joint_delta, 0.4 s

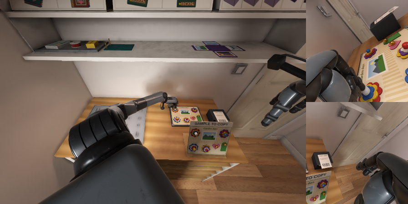R joints 95 50 -57 102 -108 96 -111, 505 13 476, 0 0 -100, 100 0 0, 96, tips 17 -13 122, 29 106 123, 6 107 125, -18 107 121. L joints 10 49 -12 73 92 -30 -49, 616 447 47, 33 -12 -93, -88 32 -36, 0, tips 23 -44 81, 24 -48 124, 6 -44 75, -13 -40 67. Torso joints 773. Base. Head 54 44. Camera 98 66 711, 42 58 -70, 81 -59 0

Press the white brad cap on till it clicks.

R501495498493498499498500 L506484506471515492463500t500500500i500501499m500500500r500500500 B500500500
